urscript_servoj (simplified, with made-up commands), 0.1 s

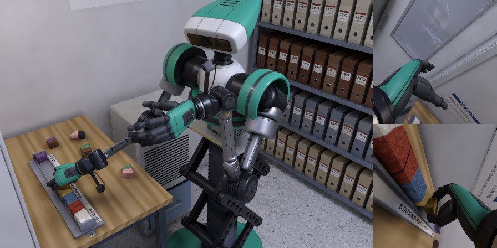R joints 27 14 -25 80 -33 -74 17, 588 -301 54, 2 -70 -71, 99 -7 10, 41, tips 15 18 124, 24 74 126, 6 73 125, -10 43 56, -22 42 51. L joints 40 12 5 136 26 -90 93, 492 173 519, 61 -78 -12, -78 -63 8, 96, tips 15 12 123, 21 -106 124, 4 -106 125, -13 -107 122, -28 -104 102. Torso joints 324. Base. Camera 878 802 924, -56 -66 -51, -76 65 -1
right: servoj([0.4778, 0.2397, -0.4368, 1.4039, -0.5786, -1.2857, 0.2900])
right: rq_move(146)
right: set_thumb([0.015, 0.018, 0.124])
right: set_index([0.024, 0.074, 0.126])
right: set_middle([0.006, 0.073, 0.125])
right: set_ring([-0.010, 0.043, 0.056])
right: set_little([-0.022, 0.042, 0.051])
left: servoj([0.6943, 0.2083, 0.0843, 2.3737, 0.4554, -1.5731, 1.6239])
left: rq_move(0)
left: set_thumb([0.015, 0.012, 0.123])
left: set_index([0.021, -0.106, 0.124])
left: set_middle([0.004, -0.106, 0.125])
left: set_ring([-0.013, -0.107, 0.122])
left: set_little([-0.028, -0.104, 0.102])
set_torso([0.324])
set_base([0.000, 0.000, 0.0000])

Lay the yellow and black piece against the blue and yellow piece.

right: servoj([0.4755, 0.2296, -0.4454, 1.3715, -0.5952, -1.2648, 0.3164])
right: rq_move(185)
right: set_thumb([0.016, 0.041, 0.119])
right: set_index([0.022, 0.060, 0.123])
right: set_middle([0.006, 0.063, 0.122])
left: servoj([0.6939, 0.2084, 0.0851, 2.3746, 0.4561, -1.5734, 1.6238])
set_base([0.000, 0.000, 0.0003])
